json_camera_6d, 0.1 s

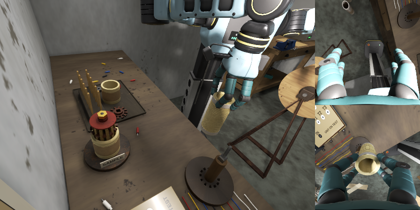R 178 -19 413, -11 76 64, 5 -64 77, 38, tips 19 -26 130, 19 27 131, -19 29 131, -19 -29 131. L 570 -130 466, -11 77 63, -99 -4 -13, 112, tips 19 66 131, 19 -66 131, -19 -66 131, -19 66 131. Base. Camera 1390, 11 -77 -63
{"right": {"position": [0.178, -0.019, 0.413], "rotation": [-0.993, -0.114, -0.032, 0.048, -0.635, 0.771], "gripper": 0.038, "thumb": [0.019, -0.026, 0.130], "index": [0.019, 0.027, 0.131], "middle": [-0.019, 0.029, 0.131], "ring": [-0.019, -0.029, 0.131]}, "left": {"position": [0.570, -0.130, 0.466], "rotation": [0.074, 0.637, -0.767, -0.991, -0.039, -0.128], "gripper": 0.112, "thumb": [0.019, 0.066, 0.131], "index": [0.019, -0.066, 0.131], "middle": [-0.019, -0.066, 0.131], "ring": [-0.019, 0.066, 0.131]}, "base": [0.000, 0.000, 0.000]}

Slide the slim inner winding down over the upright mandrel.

{"right": {"position": [0.219, -0.004, 0.369], "rotation": [-0.988, -0.013, -0.154, -0.111, -0.637, 0.763], "gripper": 0.023, "thumb": [0.019, -0.012, 0.126], "index": [0.019, 0.004, 0.123], "middle": [-0.019, 0.004, 0.123], "ring": [-0.019, -0.004, 0.123]}, "left": {"position": [0.570, -0.130, 0.466], "rotation": [0.074, 0.637, -0.768, -0.991, -0.040, -0.129], "gripper": 0.112, "thumb": [0.019, 0.066, 0.131], "index": [0.019, -0.066, 0.131], "middle": [-0.019, -0.066, 0.131], "ring": [-0.019, 0.066, 0.131]}, "base": [0.000, 0.000, 0.000]}
